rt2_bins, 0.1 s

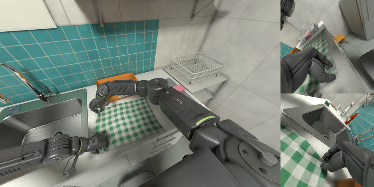R 570 85 13, 0 0 -100, 16 99 0, 8, tips 14 24 105, 20 43 106, 5 47 105, -8 34 56, -18 33 50. L 326 82 13, 0 -3 -100, -16 99 -3, 18, tips 13 -11 105, 20 -41 105, 5 -43 105, -8 -34 55, -18 -33 50. Base. Camera 127 -32 539, 65 -28 -70, -39 -92 0

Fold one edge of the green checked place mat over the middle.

0 128 128 128 128 128 128 255 128 129 128 128 128 128 128 127 128 128 128 128 128 128 128 128 128 128 128 128 128 217 128 125 128 128 128 128 128 127 128 128 128 128 128 128 128 128 128 128
